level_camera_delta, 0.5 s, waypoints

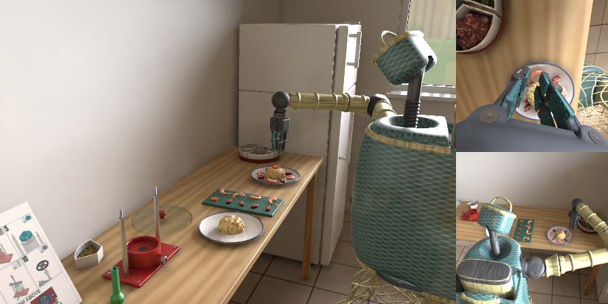R 246 594 1940, -1 100 1, 69 1 -72, 21. Base. Camera 717, 0 30 95, 100 0 0

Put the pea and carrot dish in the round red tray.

R497500499500500500500 B526502607
